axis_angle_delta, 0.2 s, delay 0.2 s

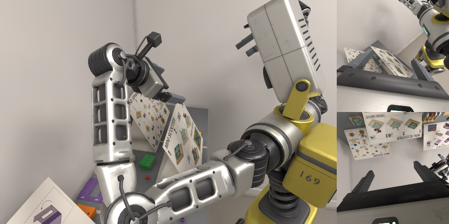R 306 -137 538, 50 60 -63, -75 66 2, 110. L 302 250 491, 8 -87 -48, -90 14 -41, 110. Base. Camera -88 610 710, 64 -59 -50, -67 -75 3

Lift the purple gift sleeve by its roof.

right position: -0.1 0.1 0.1; rotation: -0.28 -0.96 0.06 0.1
left position: -0.2 0.1 0.1; rotation: -0.10 -0.88 0.46 0.2
base: 1.4 0.0 -2.6
